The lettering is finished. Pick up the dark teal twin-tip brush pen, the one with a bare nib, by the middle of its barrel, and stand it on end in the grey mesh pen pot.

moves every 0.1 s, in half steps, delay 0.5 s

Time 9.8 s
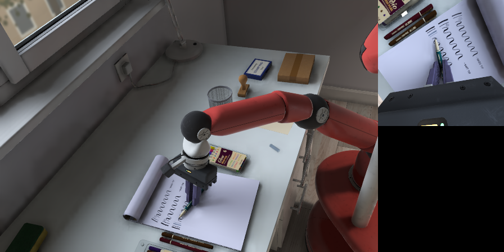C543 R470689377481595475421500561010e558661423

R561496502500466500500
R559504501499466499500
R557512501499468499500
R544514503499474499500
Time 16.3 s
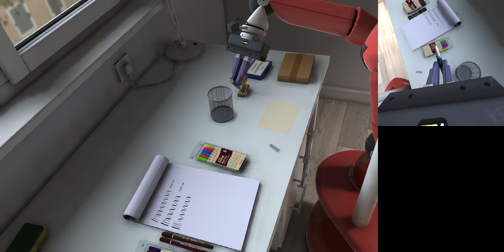C543 R509645447456574450424498565010e612631446

hold
hold
hold
hold
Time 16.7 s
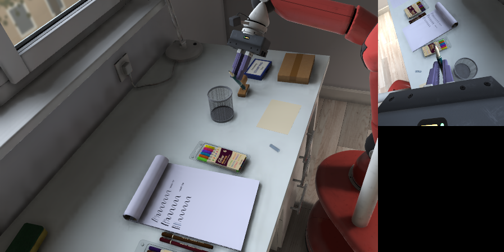C543 R510645450455572448424500565010e612631447

R504496496
R503496494
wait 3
R478496509497500503500
R451496520493500505500
R432506527490500507500
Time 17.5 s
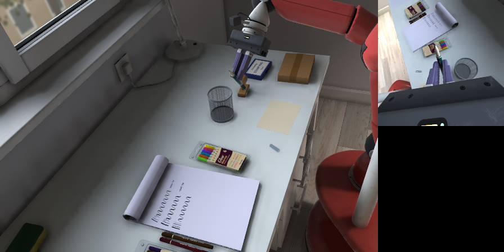C543 R510645449455572448424500565010e612631447

R429516530490500510500
R449540526490500510500
R473566521489502509500
R494578516489502509500
R506580514493500507500
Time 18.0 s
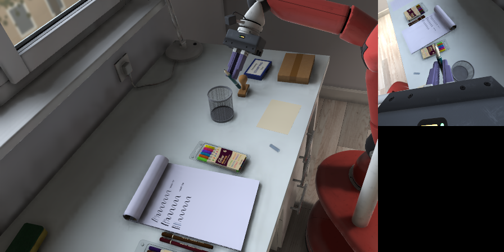C543 R505645451454571446424500565010e608633451

R509570508496500504500
R507556504
R504540501
R504526501
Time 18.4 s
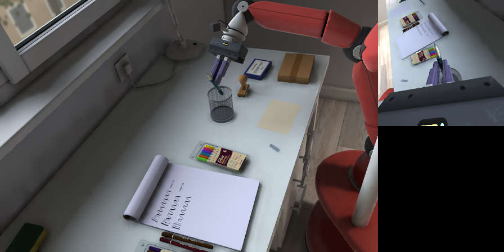C543 R493654457449563441424500565010e601636458

R503512500
hold
hold
hold
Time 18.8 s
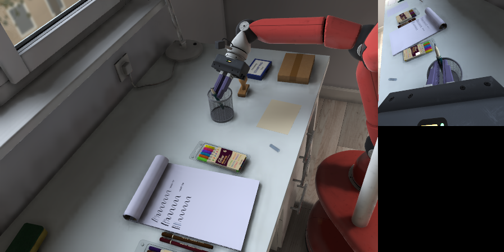C543 R494669459447558439424500565010e604635458

R503498500500500500510
R503498500500500500506
hold
hold
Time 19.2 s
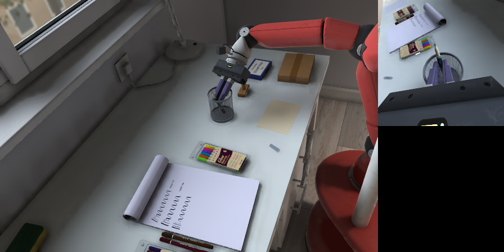C543 R494673459447559439424500565010e604635458

R506486503
R513464512
R524440525501500501503
R534418534
R537412537500500500528
